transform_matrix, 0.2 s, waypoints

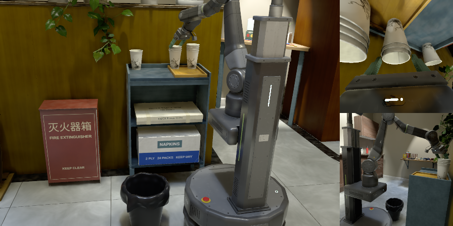R 647 202 926, 50 35 -79, -57 82 0, 86. Base. Camera -1381 715 1229, 91 -22 -35, -22 -97 3
matrix: -0.652 -0.567 0.503 0.647 -0.449 0.824 0.347 0.202 -0.611 0.001 -0.792 0.926; gripper: 0.086
base: 0.000 0.000 0.000

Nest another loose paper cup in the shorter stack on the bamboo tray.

matrix: -0.653 -0.567 0.503 0.647 -0.448 0.824 0.347 0.202 -0.611 0.001 -0.792 0.926; gripper: 0.096
